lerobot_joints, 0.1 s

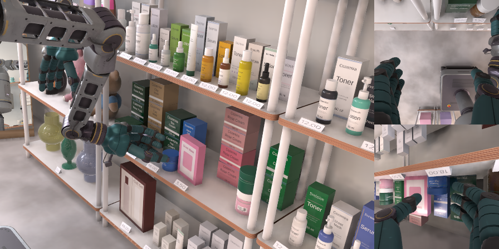R joints -5 97 10 86 37 -88 -114, 809 -52 82, 83 -44 -34, 46 89 -1, 88, tips 0 -59 232, 37 57 235, 0 57 235, -37 57 234. L joints -3 40 -22 112 -12 25 87, 602 328 253, 0 -1 -100, 0 -100 1, 202, tips 0 120 232, 37 -117 235, 0 -117 235, -37 -117 235. Torso joints 29. Camera -141 -1132 798, 66 65 -38, 72 -69 8
{"right_j1.pos": -4.7, "right_j2.pos": 96.6, "right_j3.pos": 9.5, "right_j4.pos": 85.8, "right_j5.pos": 36.7, "right_j6.pos": -88.2, "right_j7.pos": -114.2, "right_grip.pos": 44, "right_thumb_x.pos": 0.0, "right_thumb_y.pos": -59.4, "right_thumb_z.pos": 231.8, "right_index_x.pos": 36.8, "right_index_y.pos": 56.7, "right_index_z.pos": 234.6, "right_middle_x.pos": 0.0, "right_middle_y.pos": 56.7, "right_middle_z.pos": 234.9, "right_ring_x.pos": -36.8, "right_ring_y.pos": 56.7, "right_ring_z.pos": 234.5, "left_j1.pos": -3.1, "left_j2.pos": 40.0, "left_j3.pos": -22.0, "left_j4.pos": 112.3, "left_j5.pos": -12.3, "left_j6.pos": 25.3, "left_j7.pos": 87.4, "left_grip.pos": 100, "left_thumb_x.pos": 0.0, "left_thumb_y.pos": 119.5, "left_thumb_z.pos": 231.8, "left_index_x.pos": 36.8, "left_index_y.pos": -116.8, "left_index_z.pos": 234.5, "left_middle_x.pos": 0.0, "left_middle_y.pos": -116.8, "left_middle_z.pos": 234.5, "left_ring_x.pos": -36.8, "left_ring_y.pos": -116.8, "left_ring_z.pos": 234.5, "t1.pos": 29.3}

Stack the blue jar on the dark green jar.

{"right_j1.pos": -3.1, "right_j2.pos": 97.6, "right_j3.pos": 9.2, "right_j4.pos": 82.2, "right_j5.pos": 34.8, "right_j6.pos": -85.2, "right_j7.pos": -115.5, "right_grip.pos": 44, "right_thumb_x.pos": 0.0, "right_thumb_y.pos": -59.8, "right_thumb_z.pos": 231.8, "right_index_x.pos": 36.9, "right_index_y.pos": 57.0, "right_index_z.pos": 234.6, "right_middle_x.pos": 0.0, "right_middle_y.pos": 57.0, "right_middle_z.pos": 234.9, "right_ring_x.pos": -36.9, "right_ring_y.pos": 57.1, "right_ring_z.pos": 234.5, "left_j1.pos": -3.1, "left_j2.pos": 39.9, "left_j3.pos": -22.0, "left_j4.pos": 112.3, "left_j5.pos": -12.3, "left_j6.pos": 25.4, "left_j7.pos": 87.3, "left_grip.pos": 100, "left_thumb_x.pos": 0.0, "left_thumb_y.pos": 119.6, "left_thumb_z.pos": 231.8, "left_index_x.pos": 36.8, "left_index_y.pos": -116.9, "left_index_z.pos": 234.5, "left_middle_x.pos": 0.0, "left_middle_y.pos": -116.9, "left_middle_z.pos": 234.5, "left_ring_x.pos": -36.8, "left_ring_y.pos": -116.9, "left_ring_z.pos": 234.5, "t1.pos": 29.3}
